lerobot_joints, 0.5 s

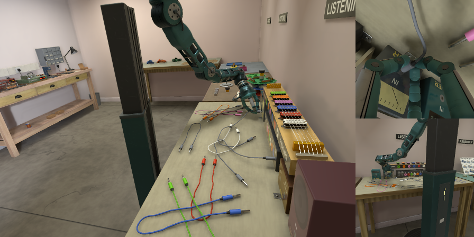R joints -37 31 53 -48 -103 -42, 523 174 44, 37 -15 -92, 12 99 -11, 8, tips 0 -19 152, 7 4 151, -9 5 151. Torso joints 811. Base. Camera 120 -963 505, -4 92 -38, 100 0 -10
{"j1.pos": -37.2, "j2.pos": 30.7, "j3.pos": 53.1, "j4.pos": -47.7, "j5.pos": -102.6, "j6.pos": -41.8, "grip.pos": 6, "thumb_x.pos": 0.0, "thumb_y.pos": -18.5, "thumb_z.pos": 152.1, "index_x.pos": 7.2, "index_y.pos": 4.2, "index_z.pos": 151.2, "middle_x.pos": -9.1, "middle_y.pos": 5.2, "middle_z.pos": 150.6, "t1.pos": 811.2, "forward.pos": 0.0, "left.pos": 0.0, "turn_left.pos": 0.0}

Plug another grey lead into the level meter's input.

{"j1.pos": -35.4, "j2.pos": 33.9, "j3.pos": 47.3, "j4.pos": -47.7, "j5.pos": -99.6, "j6.pos": -41.1, "grip.pos": 7, "thumb_x.pos": 0.0, "thumb_y.pos": 4.2, "thumb_z.pos": 139.5, "index_x.pos": -17.4, "index_y.pos": -10.4, "index_z.pos": 131.1, "middle_x.pos": 15.3, "middle_y.pos": -8.8, "middle_z.pos": 132.1, "t1.pos": 811.3, "forward.pos": 0.0, "left.pos": 0.0, "turn_left.pos": 0.0}
